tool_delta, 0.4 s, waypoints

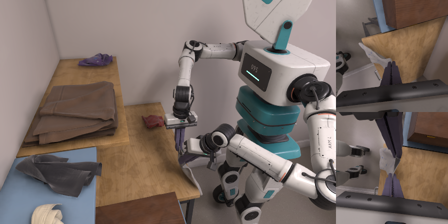R 65 654 709, -1 100 -6, -97 -2 -25, 3. L 80 653 627, -42 83 36, -90 -36 -23, 3. Base. Camera 1575, 1 55 83, 100 -3 0

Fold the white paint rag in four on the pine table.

R501531521502501500501 L516522526502500498501 B501500500
